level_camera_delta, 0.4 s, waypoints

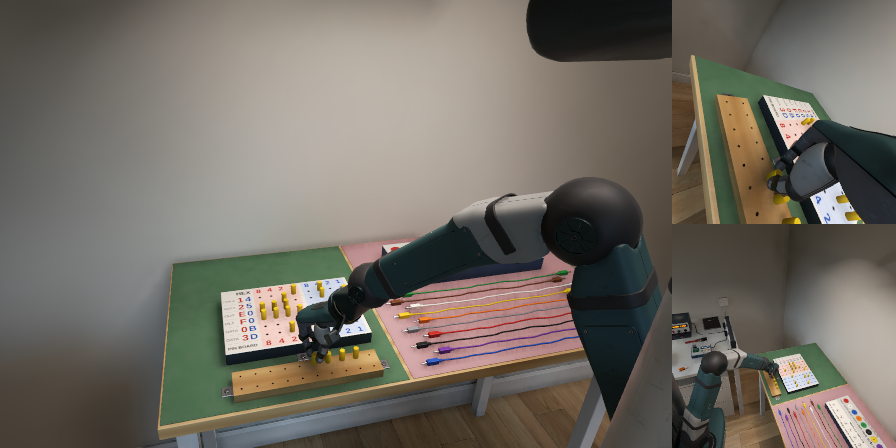R -25 645 705, 0 100 0, -75 0 67, 2, tips 15 34 125, 16 57 126, 7 43 74. Camera 692, 1 45 89, 100 -3 0

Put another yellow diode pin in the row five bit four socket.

R499467505500500500499t502515495i502484493m500500495
